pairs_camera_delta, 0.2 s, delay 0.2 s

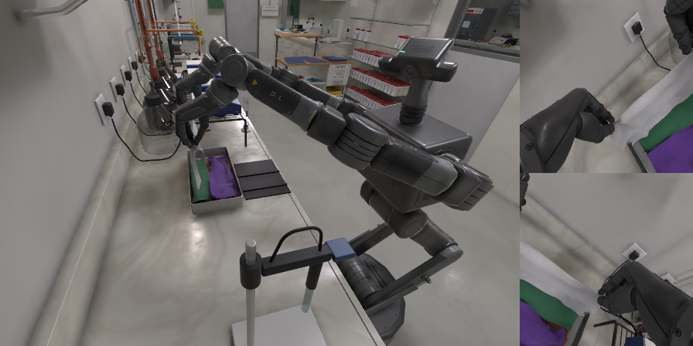R -242 -210 842, -15 83 53, -94 5 -35, 0, tips 16 36 125, 22 49 125, 5 47 125, -13 47 122, -28 49 109. L -184 -89 671, -18 81 55, 98 10 17, 0, tips 14 -35 125, 22 -48 125, 4 -48 125, -12 -47 121, -27 -49 109. Base. Camera 547, 2 -82 -57

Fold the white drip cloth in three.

R: position x=-2 y=+3 z=+1 thumb thumb_x=+1 thumb_y=+14 thumb_z=-5 index index_x=-1 index_y=-8 index_z=-3 middle middle_x=-1 middle_y=-3 middle_z=-1 ring ring_x=+0 ring_y=+1 ring_z=+0 little little_x=+0 little_y=+0 little_z=+0 | L: position x=-1 y=+4 z=+2 thumb thumb_x=+2 thumb_y=-14 thumb_z=-4 index index_x=-1 index_y=+7 index_z=-3 middle middle_x=+1 middle_y=+2 middle_z=-2 ring ring_x=+0 ring_y=+0 ring_z=+0 little little_x=+0 little_y=+1 little_z=+0 | base forward=+0 left=+0 turn_left=+0.0
